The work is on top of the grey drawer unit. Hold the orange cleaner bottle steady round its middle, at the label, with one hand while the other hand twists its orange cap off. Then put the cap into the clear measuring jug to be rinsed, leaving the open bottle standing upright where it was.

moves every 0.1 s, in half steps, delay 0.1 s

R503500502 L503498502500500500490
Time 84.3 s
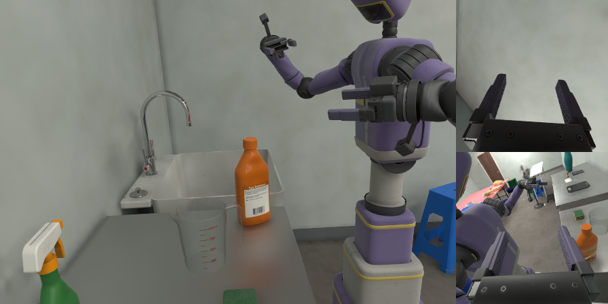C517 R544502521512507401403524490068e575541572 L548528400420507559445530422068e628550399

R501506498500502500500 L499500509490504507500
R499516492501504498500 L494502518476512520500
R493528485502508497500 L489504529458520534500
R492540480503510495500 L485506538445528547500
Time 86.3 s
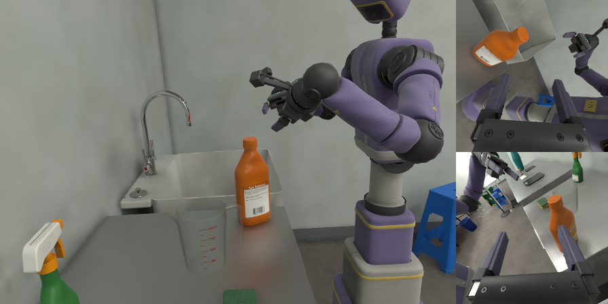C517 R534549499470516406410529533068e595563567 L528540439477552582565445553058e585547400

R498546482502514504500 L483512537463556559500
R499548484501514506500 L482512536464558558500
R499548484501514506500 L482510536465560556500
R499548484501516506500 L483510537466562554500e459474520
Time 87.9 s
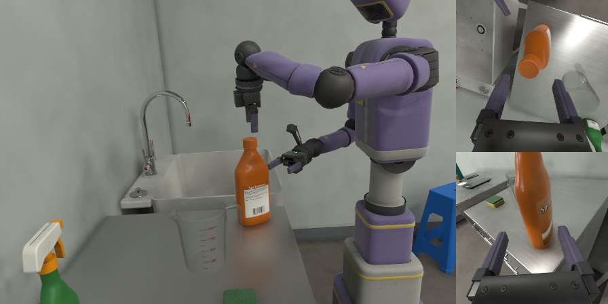C517 R532592483426510434434505575068e615577545 L513551465502599515500515401058e554521425

R503534492507512505500 L498504513478546507500e491474533
R506524492505510503500 L500502507482534504500
R506516495503506502500 L500500503488520504500
L502500501
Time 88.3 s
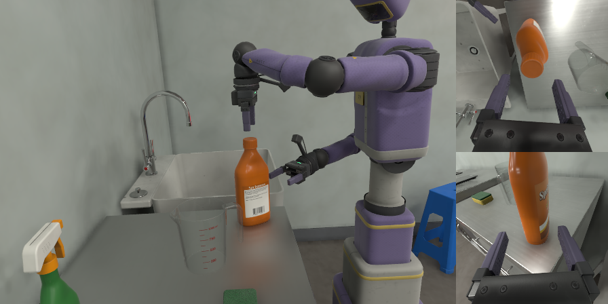C517 R533598482421510440440500580068e620578533 L512552467500600500473500404058e552517430

hold
hold
hold
L504498501
hold
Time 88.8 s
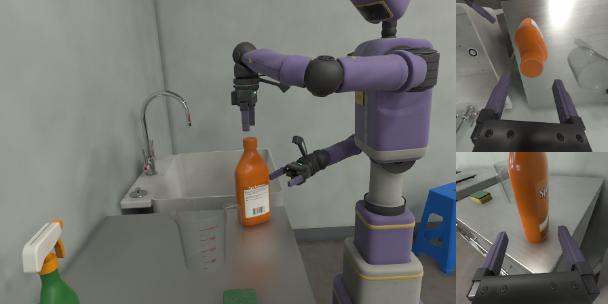C517 R533598482421510440440500580068e620578533 L511552467500600500473500404058e552518430

R504498501 L507498500
L509498501
L506498502
hold
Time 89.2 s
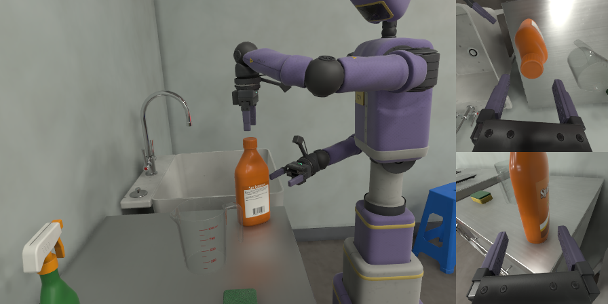C517 R533598482421510440440500580068e620578533 L512552467500600500473500404058e552518430

hold
R488500489501506498500
R473498476502510497500e442504523
R462498468503514495500e405500543
R459504468506516492500e406496519
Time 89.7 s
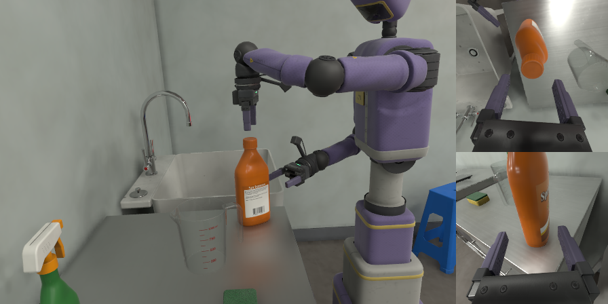C517 R530597479418511443443500582068e615579535 L512552467500600500473500404058e552518430

R461506472506514492500
R467502474507512490500
R469500478507510490500
R468502482504510491500 L504498501
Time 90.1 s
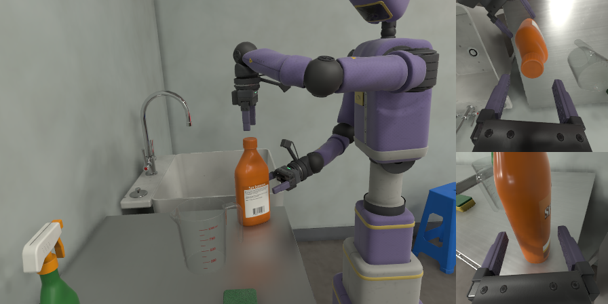C517 R520598471413520454453500588068e597578533 L512552467500600500473500404058e552518430

R470500486504508491500
R475500487504506491500
R481500492503504492500
R487498494503500495500
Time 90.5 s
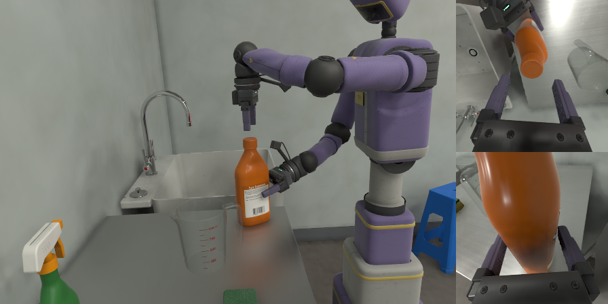C517 R513599468412527460458500591068e591576529 L512552467500600500473500404058e552518430

R494498498
hold
hold
hold
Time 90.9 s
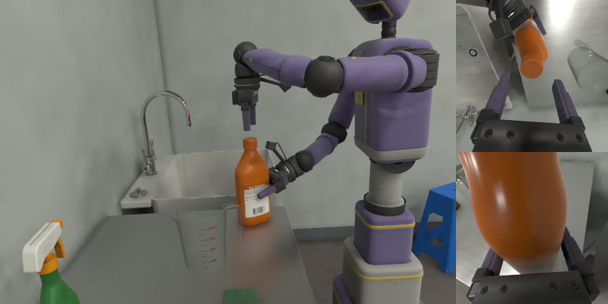C517 R511599467413529460458499591068e589575528 L512552467500600500473500404058e552518430

hold
R502498501500500500494 L503516502
L503532502
L502540501
R503498502500500500494 L502544501
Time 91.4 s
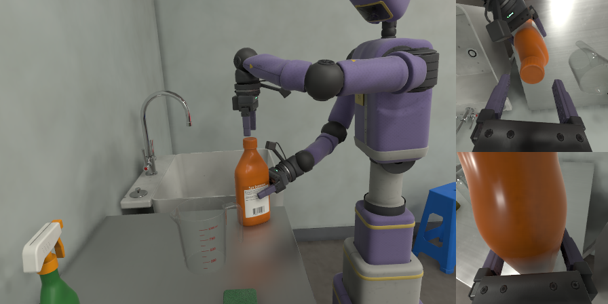C517 R511599467413529460458499591062e589575528 L512558467500600500473500404058e552521430

R503498502500500500494 L502536501
L503524502
L504512501
R503498502500500500494
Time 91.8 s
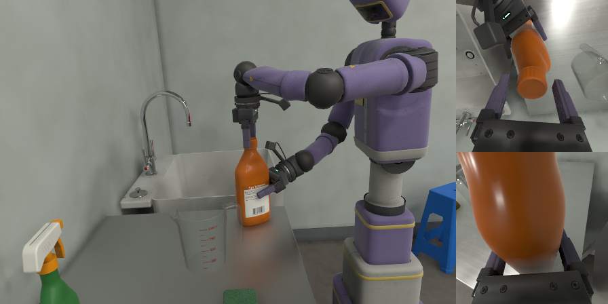C517 R511599467413530460458499591060e589575528 L512564467500600500473500404058e553524429

hold
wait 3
L504498505
hold
hold
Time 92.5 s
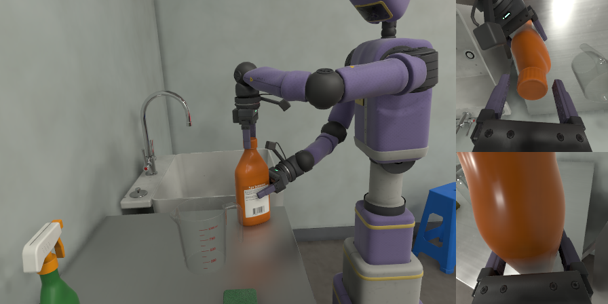C517 R511599467413530460458499591060e589575528 L512564468500600500473500404058e552524430

hold
L503498502500500500460
L503498502500500500460
L504498501500500500460
L504500501499502502460
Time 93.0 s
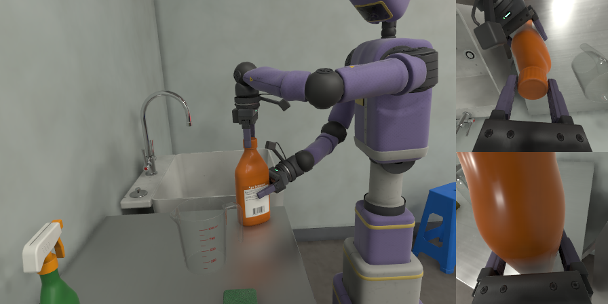C517 R511599467413530460458499591060e589575528 L511564468500600500473500404039e552524430

R503498502
L503500502500500500500
L503500502500476500500
L503498502499434502500
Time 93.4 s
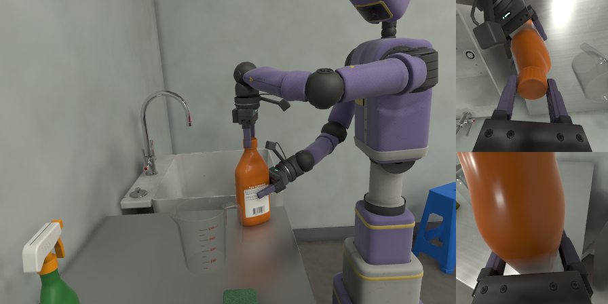C517 R511599467413530460458499591060e589575528 L511564468500600500474500403038e552524430

L503498502500398500500
L503498502500388500500e498498506
L503498502500388500500
L503498502498392499500
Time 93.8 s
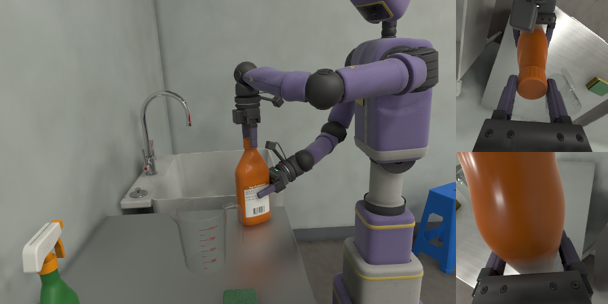C517 R511599467413530460458499591060e589575528 L511564467500600500554500416038e552524430

L503498502498394499500
L503498502498394499500
L503498502498394499500
L503498502500394500500
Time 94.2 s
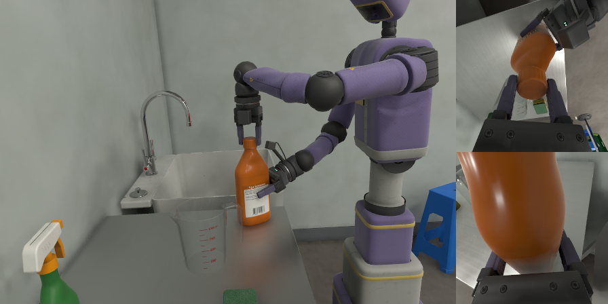C517 R511599467413530460458500591060e589575528 L511564468500600500596500471038e552525430

L504498501500394500500
L503498502501394498500e498500506
L503496502501394498500
L503496502501394498500
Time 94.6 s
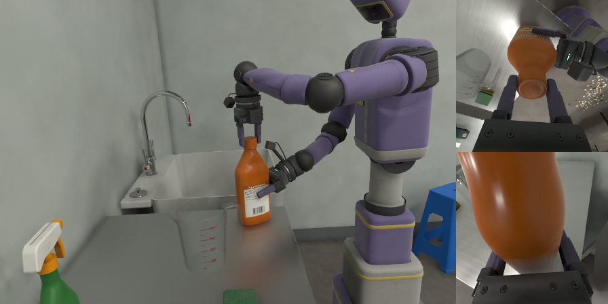C517 R511599467413530460458500591060e588575528 L512564467500600500581500559038e552527430

L503496502501394498500
L503496502500392500500
L505496503500392500500
L503496502500394500500e499490502
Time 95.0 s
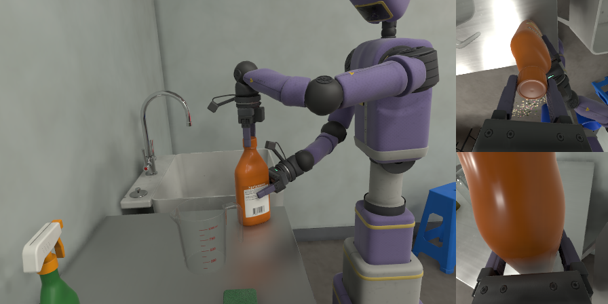C517 R511599467413530460458500591060e589575528 L512563468500600500512500599038e553529431

L503496502503396500500
L502496501503394500500
L503496502500394500500e498500506
L503496502500394500500
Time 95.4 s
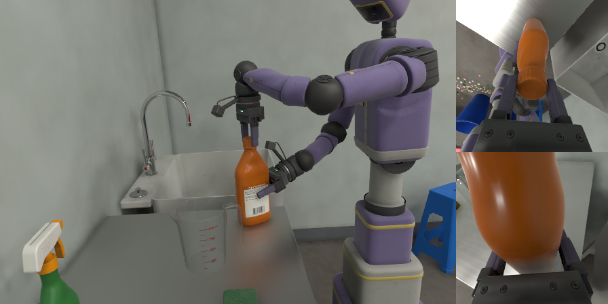C517 R511599467413530460458499591060e589575528 L512563468500600500437500577038e552528431

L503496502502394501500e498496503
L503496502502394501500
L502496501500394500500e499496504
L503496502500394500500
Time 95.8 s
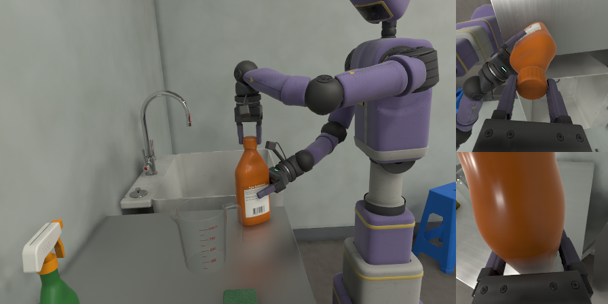C517 R511599467413530460458499591060e589575528 L512563468500600500400500507038e552527431

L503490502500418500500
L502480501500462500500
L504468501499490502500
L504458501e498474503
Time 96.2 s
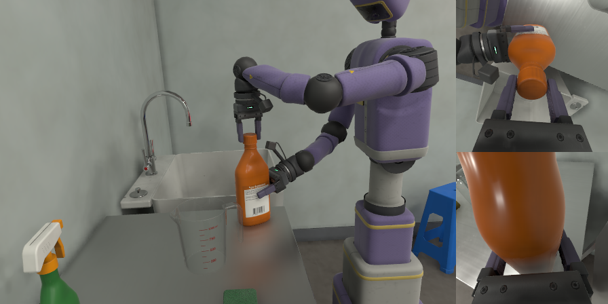C517 R511599467413530460458499591060e589575528 L511560468500600501405500470039e552527431

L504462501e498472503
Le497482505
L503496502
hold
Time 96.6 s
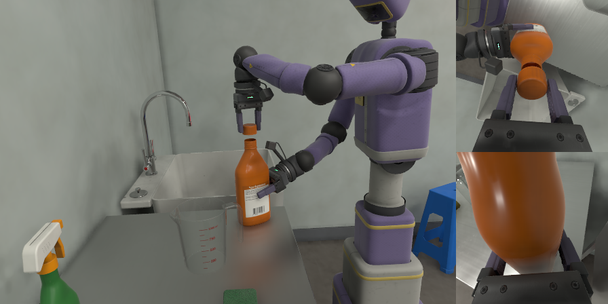C517 R511599467413530460458499591060e589576529 L511554468500600500405500470040e552522431

hold
R502498501499500502510 L498490482499518502500e504488491
L493484458499538504500e509482474
L482486438496554509500e510482468
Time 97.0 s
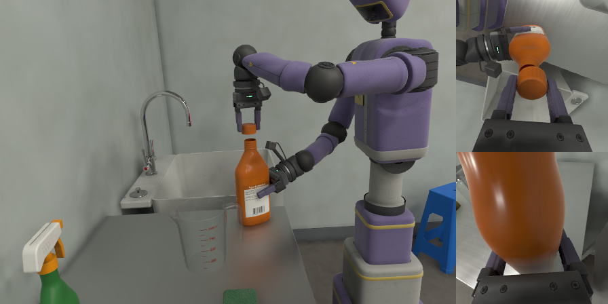C517 R511599467413529460458499591067e589575528 L510553463498600500401498484038e553520428

R503498502 L473496424492566514500
R513496506499500502500 L462510422490570517500
R522496511497500505500 L455524429488570521500
R530496516494496508500 L452536436485566524500
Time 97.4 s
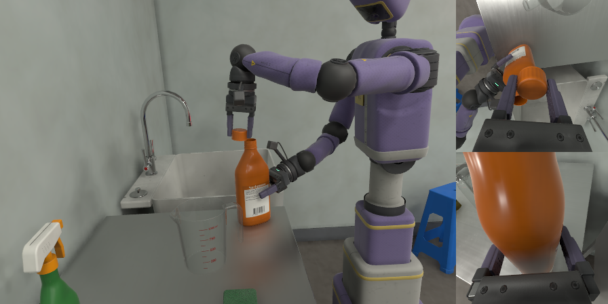C517 R513599468413527460458500591068e591576530 L501555446485599498407487535038e556520419

R538496522494492513500 L452542439483564524500
R543496526492488514500 L451546441478562524500
R546496528492486511500 L452546446477558525500
R544496529493486510500 L460542457475550524500
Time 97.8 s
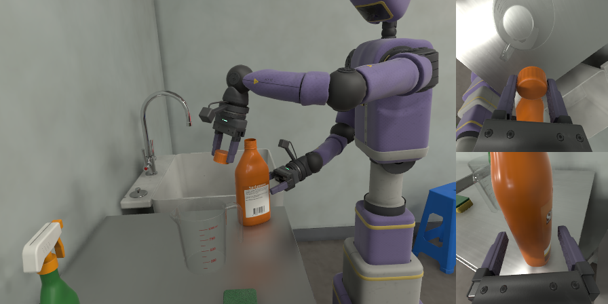C517 R521598472414518453452500588068e598578534 L491564434468595495432481571038e559523416

R540494531495486511500 L468538462476540520500
R542494535496486509500e545498522 L470536466477536518500
R548494539497488505500e521486557 L470536469474536519500
R550490543498490503500e504478577 L472532470473534517500
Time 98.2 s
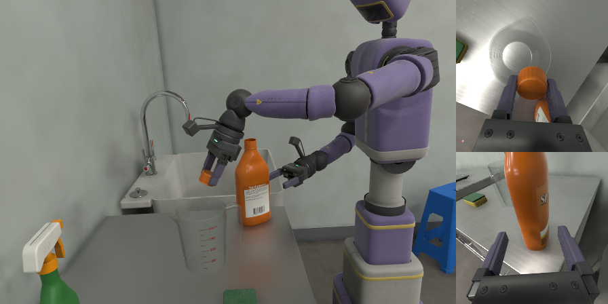C517 R530598479419511443443500582068e610578540 L483573425453588491461488591038e560528414

R542484537498494503500e510480559 L479526478477528515500
R533484526e518486530 L488518486483520510500
R519488511e512494511 L497508493491510506500
hold
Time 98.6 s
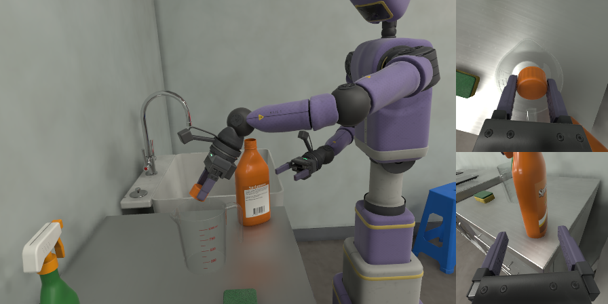C517 R539595486421510440440500580068e614574553 L479578420443581488480500598038e561531414

hold
L502498504
hold
hold
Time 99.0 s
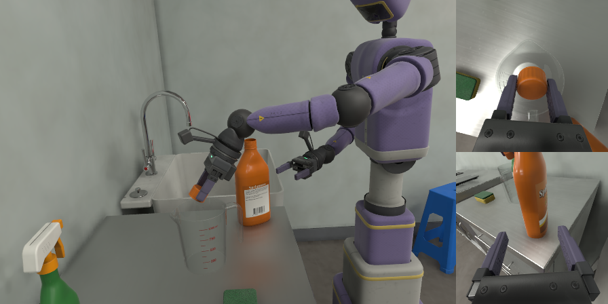C517 R539595486421510440440500580068e614574553 L478578420442581488480500598038e561532415

L504514501
L504532498
L500546500502500501500
L497552500
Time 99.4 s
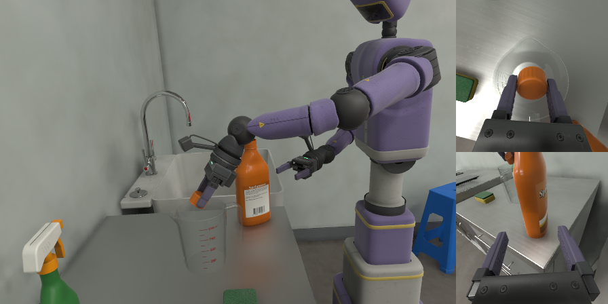C517 R539595486421510440440500580068e614574553 L478583420442581488480500598038e561533416

L497550500
L497540500
L499530502
L502520501
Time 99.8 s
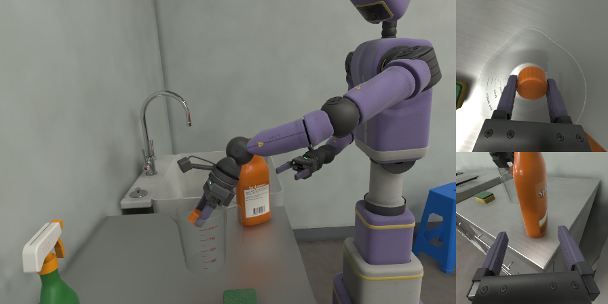C517 R539595486421510440440500580068e614574553 L476594419442581489480499598038e558539423

L505508503
hold
hold
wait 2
L506496502500500500512
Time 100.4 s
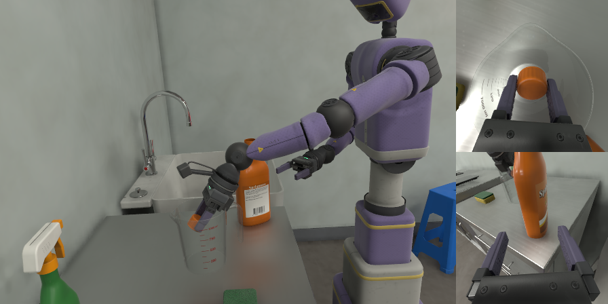C517 R539595486421510440440500580068e614574553 L476596419442581489480499598038e557540427

hold
hold
hold
L509494501
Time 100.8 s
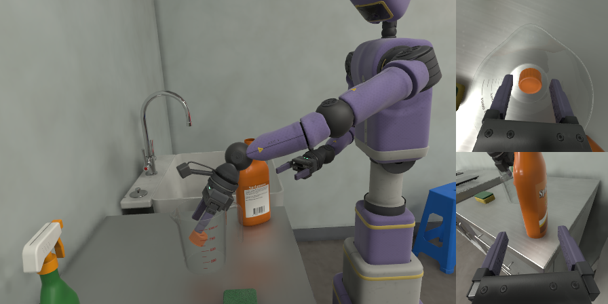C517 R539595486421510440440500580068e614574553 L476596419442581489480499598050e557540427

L510478503
L512458504
L517432504
L521412505
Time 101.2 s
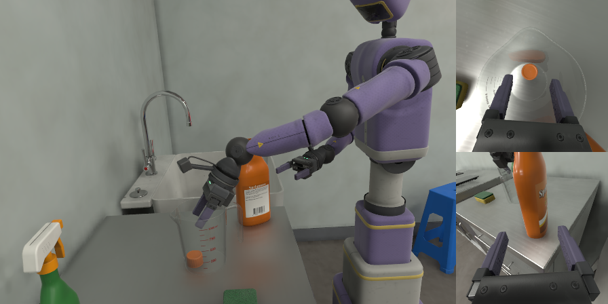C517 R539595486421510440440500580068e614574553 L476592419442581489480499598050e559538422

L528408505e518456454
L533412509500498500500
L533426509498498499500
L529442508
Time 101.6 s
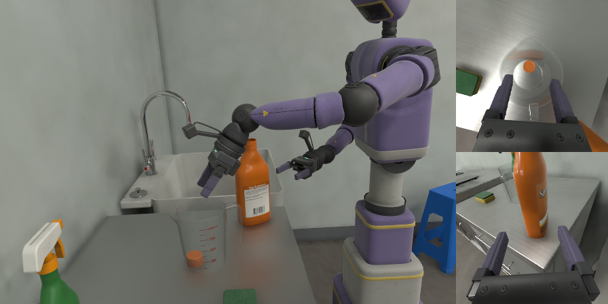C517 R539595486421509440440500580068e614574553 L482573420442581488479499598050e563529410

L517466504
hold
hold
hold
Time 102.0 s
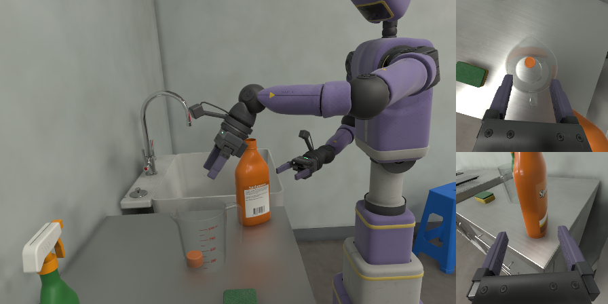C517 R539595486421510440440500580068e614574553 L485565421443581487479500598050e566526407

hold
hold
hold
hold
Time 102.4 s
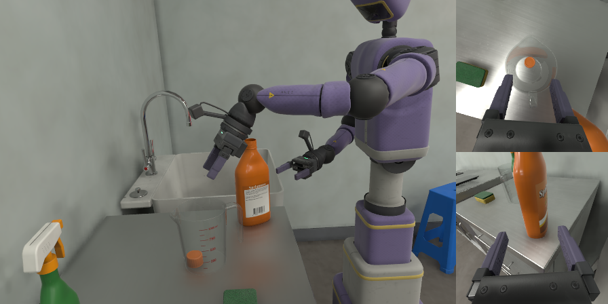C517 R539595486421510440440500580068e614574553 L485565421443581487479500598050e566526407

hold
hold
hold
hold
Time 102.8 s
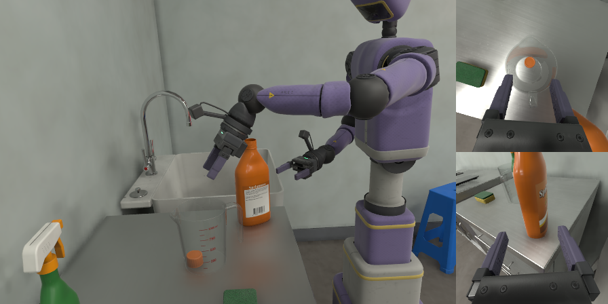C517 R539595486421510440440500580068e614574553 L485565421443581487479500598050e565526407

done
